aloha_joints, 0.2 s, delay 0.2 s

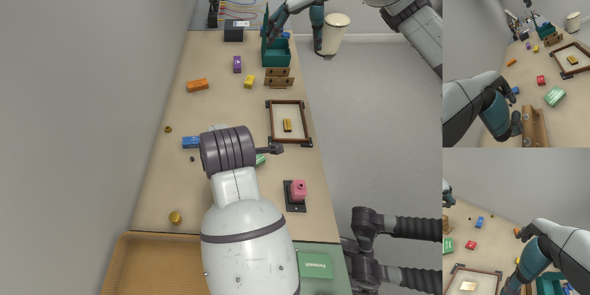R joints 138 66 -63 117 -98 97 -132, 664 -310 329, 0 0 -100, 100 0 0, 119, tips 21 -14 152, 34 130 154, 9 130 155. L joints 116 40 -58 103 84 -79 4, 770 64 174, 0 0 -100, -58 82 0, 10, tips 24 -36 133, 26 -79 135, 8 -54 92. Torso joints 254. Base. Camera 655 352 696, 21 -52 -83, -94 -33 -4
[2.027, 0.697, -1.010, 1.790, 1.462, -1.381, 0.076, 0.08, 0.024, -0.036, 0.133, 0.026, -0.079, 0.135, 0.008, -0.054, 0.092, 2.409, 1.146, -1.096, 2.040, -1.714, 1.698, -2.301, 1.00, 0.021, -0.014, 0.152, 0.034, 0.130, 0.154, 0.009, 0.130, 0.155, 0.254, 0.000, 0.000, 0.000]

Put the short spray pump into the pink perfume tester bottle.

[1.975, 0.716, -1.032, 1.810, 1.429, -1.331, 0.065, 0.09, 0.024, -0.037, 0.133, 0.026, -0.080, 0.135, 0.008, -0.054, 0.093, 2.408, 1.146, -1.096, 2.040, -1.715, 1.697, -2.301, 1.00, 0.021, -0.014, 0.152, 0.034, 0.130, 0.154, 0.009, 0.130, 0.155, 0.254, 0.000, 0.000, 0.000]
